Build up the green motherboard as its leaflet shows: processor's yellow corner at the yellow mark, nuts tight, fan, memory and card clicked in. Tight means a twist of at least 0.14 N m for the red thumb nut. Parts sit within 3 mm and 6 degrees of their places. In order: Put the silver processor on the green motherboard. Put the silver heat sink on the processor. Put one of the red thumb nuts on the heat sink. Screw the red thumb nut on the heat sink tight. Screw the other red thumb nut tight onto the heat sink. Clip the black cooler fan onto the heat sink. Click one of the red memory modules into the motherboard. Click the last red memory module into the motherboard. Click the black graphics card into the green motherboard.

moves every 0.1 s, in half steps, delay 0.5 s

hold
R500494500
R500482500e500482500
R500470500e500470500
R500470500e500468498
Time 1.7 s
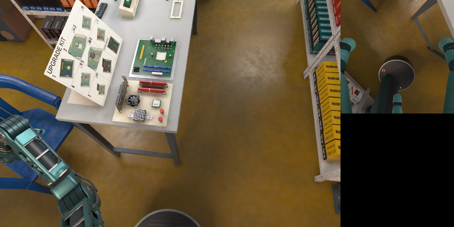C565 R363688301488599507595510530148t500416653i573542653m427542653e426662259

R500484498e500482498
R500496500
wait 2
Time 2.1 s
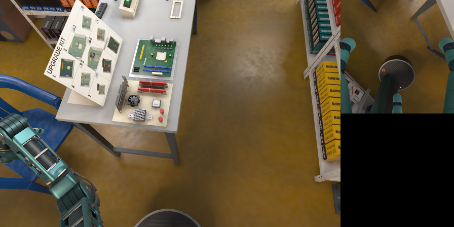C565 R363685301488599507595510530148t500416653i573542653m427542653e426661259

hold
hold
hold
hold
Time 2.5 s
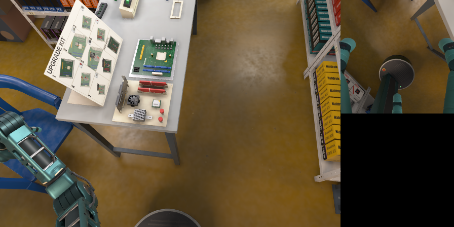C565 R363682301488599507595510530148t500416653i573542653m427542653e426657259

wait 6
R522504501502502500500t500501500i499500500m501500500
R547512501503504503500t500507500i494497500m506497500
R574520501507506506500t500512500i490494500m510494500
R593524499509508506500t500511500i490494500m510495500
R602526495509510504500t500508500i491495500m509495500
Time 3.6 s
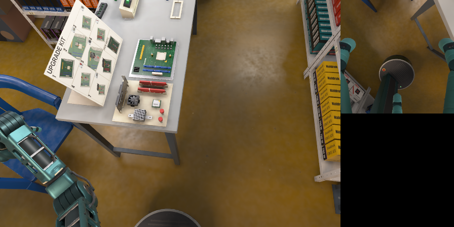C565 R363682301488599507595510530148t500416653i573542653m427542653e426657259

R600526492511510505500t500505500i491495500m509495500
R599528488511510505500t500505500i491495500m509495500
R598528486512510503500t500506500i491495500m509495500
R597528481512510503500t500507500i491495500m509495500
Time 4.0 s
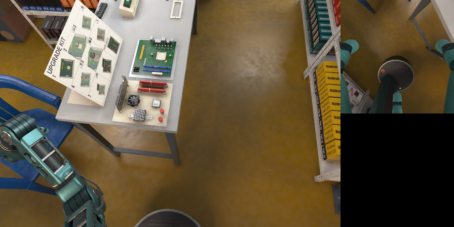C565 R371685302486598510595511528137t500423653i566538653m434538653e432662256

R597528479512512503500t500508500i490494500m510494500
R598528475512512503500t500508500i490494500m510494500
R597528473512512501500t500508500i490494500m510494500
R593530470514512501500t500508500i490494500m510494500
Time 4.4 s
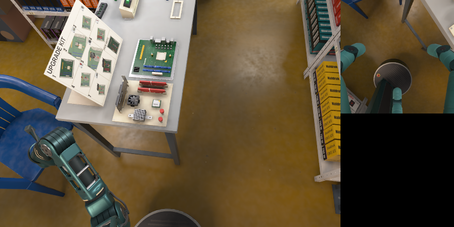C565 R393690300482597519597513522113t500433653i555532653m445532653e448672245

R592530468514514501500t500508500i489494500m511494500
R588530467514514501500t500510500i495497500m506497500
R579528469515512499500t500512500i495497500m505497500
R563522476513510499500t500513500m503498500
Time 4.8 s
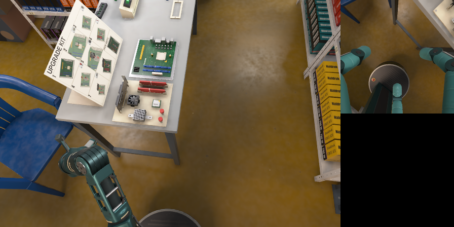C565 R414696296481594529598515515088t500442653i543525653m457525653e460678228

R545516482509508498500t500504499i494497498m506497498
R527512490504506499500t500513496i481489493m519489493
R513508495502504499500t500503499i497498499m503498499
R507504497t500512497i490494496m510494496
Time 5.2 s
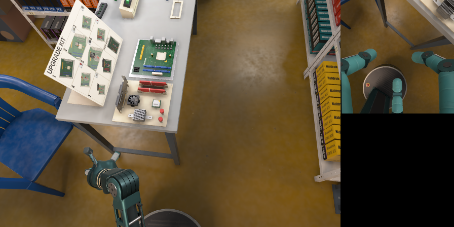C565 R434702290483590540599515507063t500453653i532518653m468518653e465679207

R505502497t500497502i509505503m490506503
hold
Ri509505503
hold
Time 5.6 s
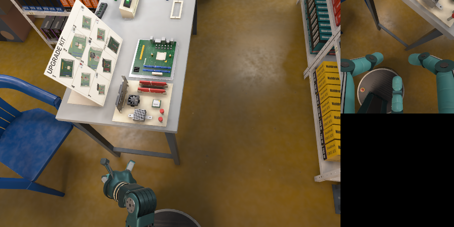C565 R444705286485587548599515503042t500466652i523514651m477513651e462677196

hold
hold
B500500495
B500500485
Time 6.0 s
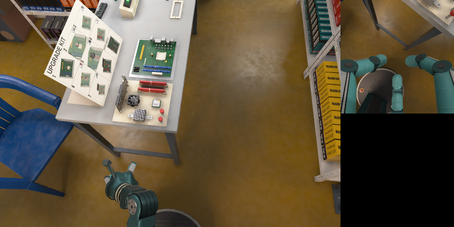C565 R445706285486587548599515502042t500469652i524514651m475514651e461677195

B500500473
R502500500 B500500462
B500500453
B500500444
B500500437
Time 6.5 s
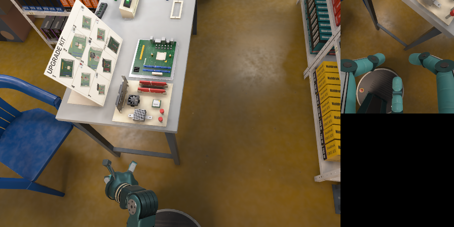C565 R445706285487587548599514502049t500467653i528516652m472516652e461677195

R502500500 B500500430
B500500425
R500500500500502500500 B500500421
R500498500 B500500420
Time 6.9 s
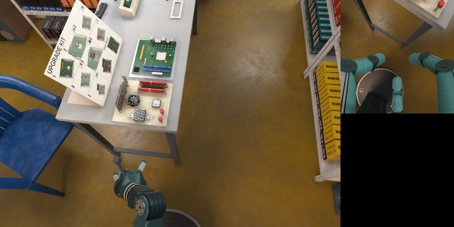C565 R455706287492587549599514491049t500467653i528516652m472516652e461677195

B500500419
B500500419
B500500421
B500500426
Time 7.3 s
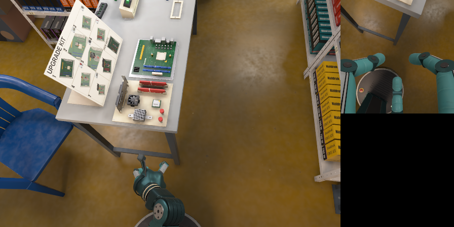C565 R474706286502587550595514472049t500467653i528516652m472516652e461677196

B500500432
B500500438
B500500446
B500500455
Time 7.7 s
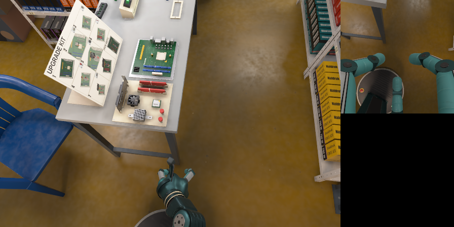C565 R495706281514587548585514449049t500467653i528516652m471516652e461677196

R498500501 B500500465
B500500475
B500500486
R498500501500498500500 B501500496
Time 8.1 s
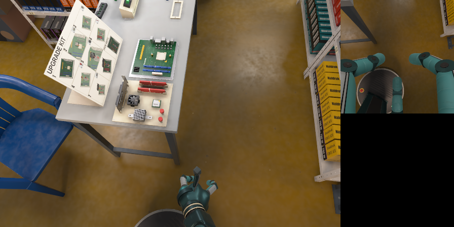C565 R512706273523587544573514433049t500467653i528516652m471516652e461677197

B505500502
B511500505
B517500507
B523500508
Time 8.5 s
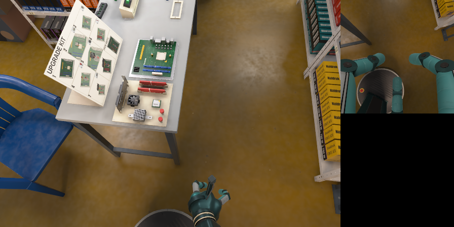C565 R520706267528587541565514425049t500467653i528516652m471516652e461677197

B529500510
B534500512
B539501514
B545501516
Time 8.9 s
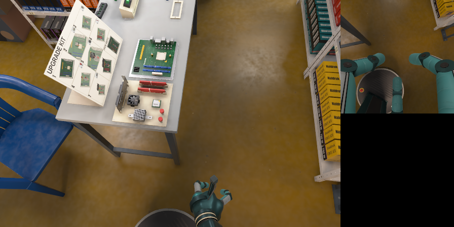C565 R521706268528587541565514426049t500467653i528516652m471516652e463677198

B550501516
B554501517
B558501519
B562501521
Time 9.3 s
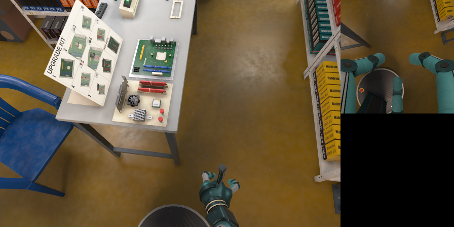C565 R529706277527587542567515427049t500467653i528516652m471516652e472677205

B565501522
B568502523
B570502524
B572502523
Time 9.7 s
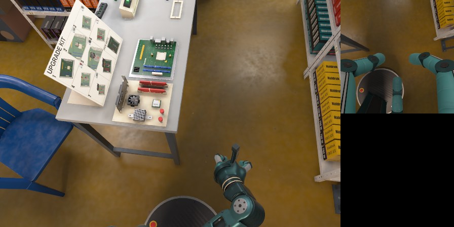C565 R541706293525587543571514431049t500467653i528516652m471516652e488677218

B574502523
B575502524
B575502525
B575502525
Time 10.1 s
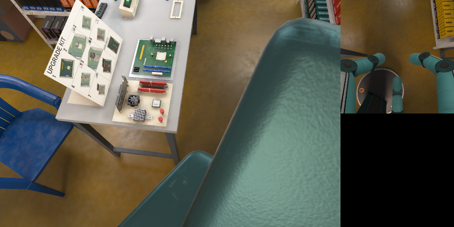C565 R556706315522587545575515436049t500467653i528516652m471516652e508677237

B575502524
B574502523
B572502523
B570502523
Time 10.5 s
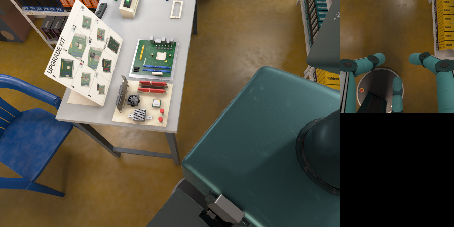C565 R572706341518587546580515441049t500467653i528516652m471516652e530677260

B567501522
B564501521
B561501521
B557501520
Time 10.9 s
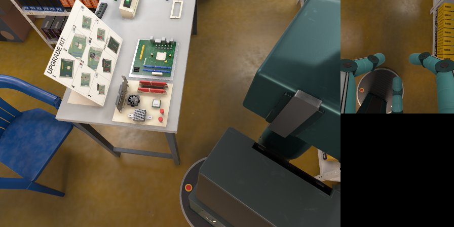C565 R585706369515587548584515447049t500467653i528516652m471516652e549677285

B553501518
B549501516
B544501514
R500500498 B539501512
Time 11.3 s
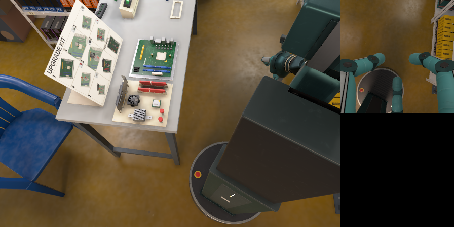C565 R596706395512587548587515453049t500467653i528516652m471516652e566677309

B533501511
B528500508
B522500506
B516500505
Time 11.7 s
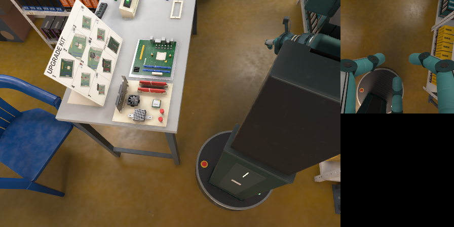C565 R603706417509587549590515458049t500467653i528516652m471516652e578677328

B510500505
hold
B501500505
B501500510
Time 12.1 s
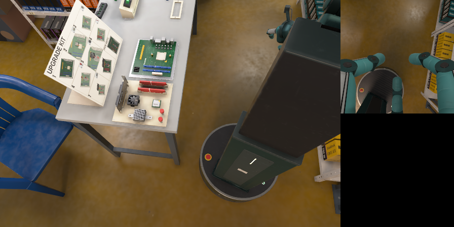C565 R607706430507587549591515461049t500467653i528516652m471516652e585677341

B503500516
B504500522
B505500527
R498500502 B506501533
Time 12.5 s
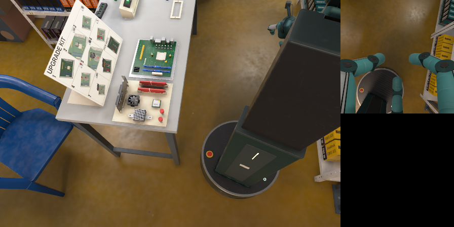C565 R609706435507587549591515462049t500467653i528516652m471516652e587677346

B508501538
B509501543
B510501548
B511501553
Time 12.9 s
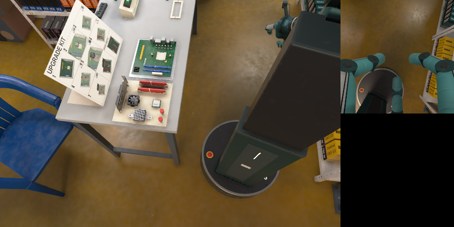C565 R605706436505587550593515466049t500467653i528516652m471516652e587677346

B512501558
B513501562
B514501566
B515501570
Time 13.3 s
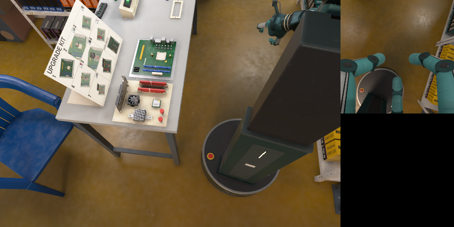C565 R596706440499587550596514476049t500467653i528516652m471516652e589677349

B515501573
B516501576
B516502579
B517502582
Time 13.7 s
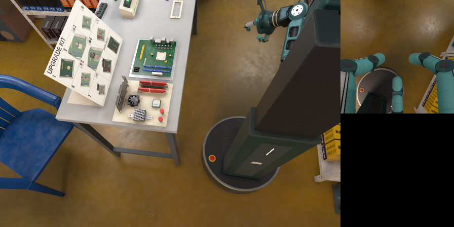C565 R582706445491587549599515493049t500467653i528516652m471516652e590677354

R498500499 B517502583
B517502584
B517502586
B518502587
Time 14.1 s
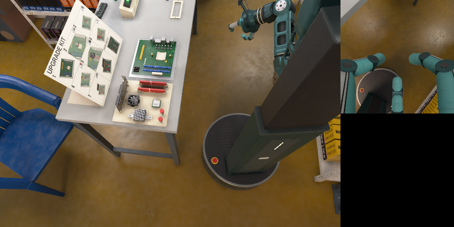C565 R563706447480587546598514514049t500467653i528516652m471516652e591677360

B518502586
B518502586
B517502585
B517502584
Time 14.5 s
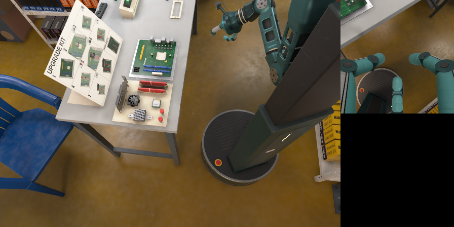C565 R541706445470587540591514538049t500467653i528516652m471516652e590677367

B517502583
B517502582
B516502579
B515502576
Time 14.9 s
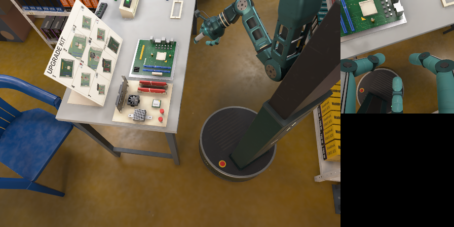C565 R519706436460587530578514560049t500467653i528516652m471516652e587677374

B514502573
B514502570
B513502566
B512502561
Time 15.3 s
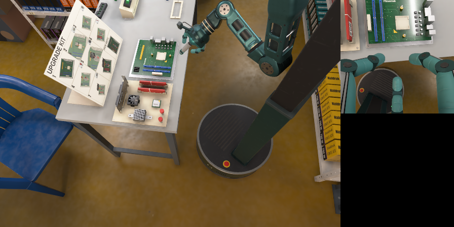C565 R502706423454587520561514578049t500467653i528516652m471516652e582677379

B511502557
B511502553
B510502548
R500500502 B508502543
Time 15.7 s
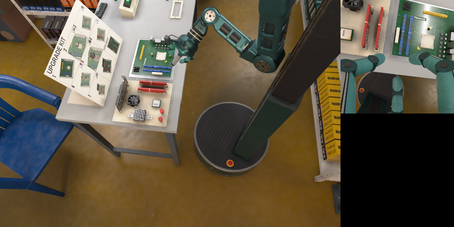C565 R489706408451587509542514590049t500467653i528516652m471516652e577677383

B507502537
B506502533
B505502527
B504502521
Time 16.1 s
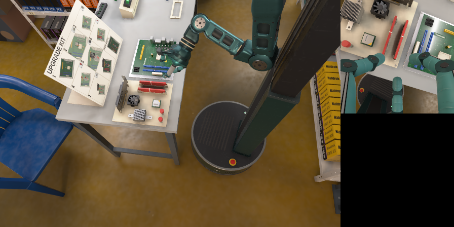C565 R481706395450587500526514595049t500467653i528516652m471516652e573677385

B502502515
B501502509
hold
hold
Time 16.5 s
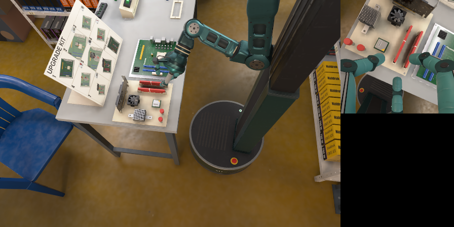C565 R478706385450587495515514598049t500467653i528516652m471516652e570677386

hold
hold
R489500491497500490500 B500500500
R480502482496498479500
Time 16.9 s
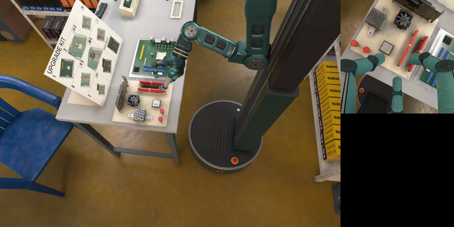C565 R477706382451587493511514598049t500467653i528516652m471516652e568677387

R466510474493496471500
R461522470489496467500
R459538468486496464500
R465554470483494466500
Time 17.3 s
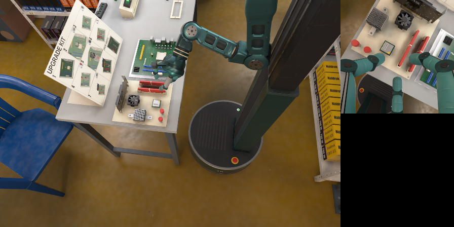C565 R477706382451587492510514598049t500467653i528516652m471516652e568677387

R474568479479494472500
R483572488476496479500
R492562497477498486500
R498544500483498490500
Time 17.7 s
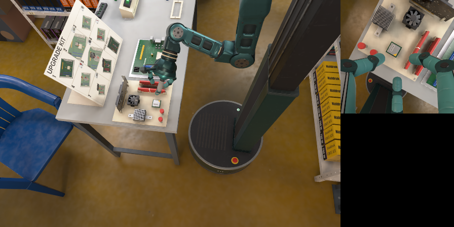C565 R471709376468594487512517598049t500467653i528516652m471516652e553679391

R498528500488500495500
R500518500494500497500
R500508500
R500504500
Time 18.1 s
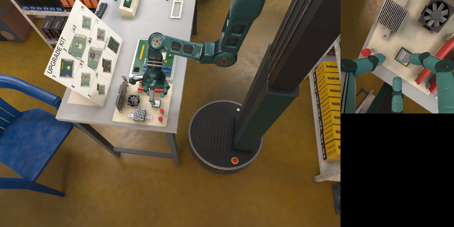C565 R466722371490596472513529595049t500467653i528516652m471516652e539679394

hold
hold
hold
R500510502
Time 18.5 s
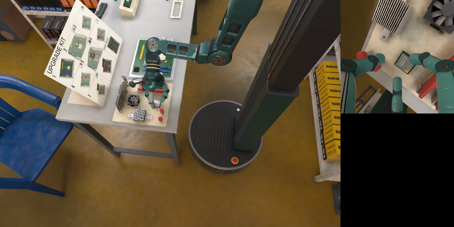C565 R466729371495593463514537592049t500467653i528516652m471516652e535678395

R500518502
R498518502
R498514500t500503500i498499500m502499500
R498508500t500509500i493496500m507496500
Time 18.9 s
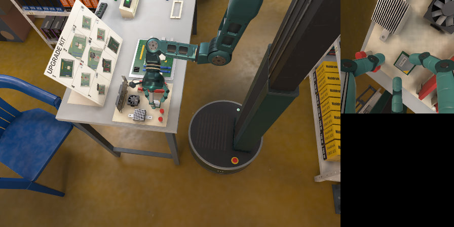C565 R465730371495593463514537592049t500467653i528516652m471516652e535678395

Rt500511500i491495500m510494500
R500500500498500502500t500503499i496497499m504498499
Rt500501500i500500499m499500500
Rt500502500i496498499m503498499
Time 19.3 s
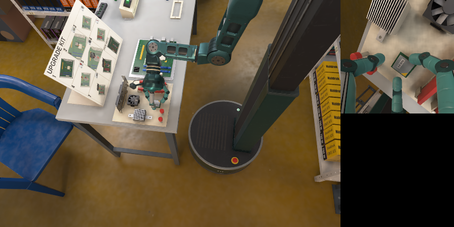C565 R465733371495593463514537592049t500467653i528516652m471516652e535678395

Rt500506499i492495498m508495498
Rt500509497i488493496m512493496
R500500500t500508497i487492495m513492495
R500490500t500504498i487492494
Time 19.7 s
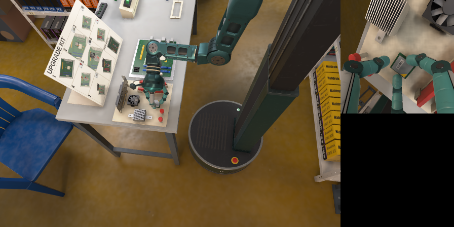C565 R465734371494592462514538591036t500476652i523513653m476514653e535678395

R500480500t500503499i488493495m511493495
R500476500
R500480500t500501500
R500488500
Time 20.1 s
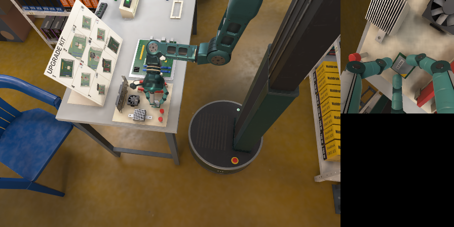C565 R465733371494592462514538591030t500483650i523513653m477513653e535678395

Rt500492503i498499500m502499500
Rm502499501
Rm503498501
Rt500498501
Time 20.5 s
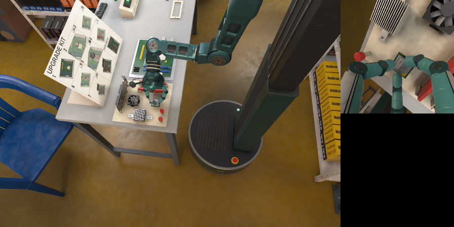C565 R465730371494592462514538591023t500487649i520511652m480512652e535678395

R500498500i497498499
Rm504498498
hold
Ri496498499
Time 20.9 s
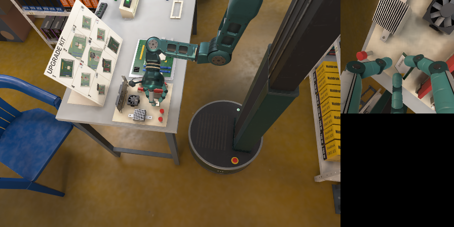C565 R465729371494592462514538591028t500480652i520511653m480512653e535678395

R500504500
R500510502i495497498m504498498
R500512504m504497498
R502512504
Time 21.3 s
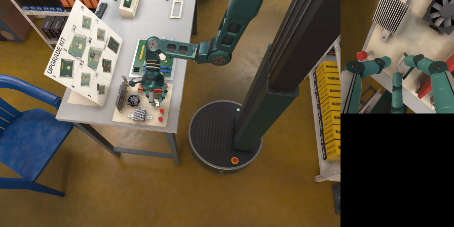C565 R465729371494592462514538591028t500479652i520512653m480511654e535678395

R502510502i501500500m499500500
R502510502i502501501m498501501
R500508502
Rt500498500i503502500m497502500
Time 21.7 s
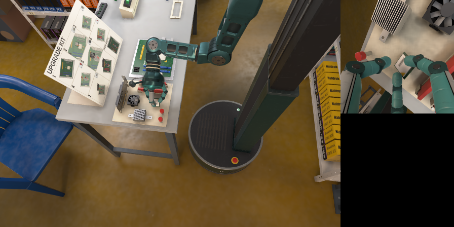C565 R465730371494592462514538591025t500479652i518510653m482510652e535678395

Rt500492500i508504500m492504500
Rt500490500i510506500m491505500
hold
Ri504502500m496502500
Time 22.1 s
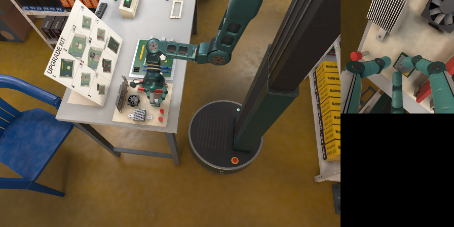C565 R465732372494592462514538591024t500479652i517510652m483510652e535678395

hold
hold
R500502500
hold
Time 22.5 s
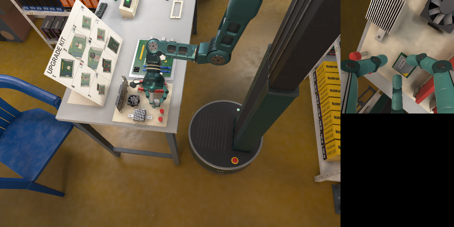C565 R465732372494592462514538591041t500470652i525515652m475514652e535678395

hold
hold
R498504502502498500500
R498508502502496498500
R498506502
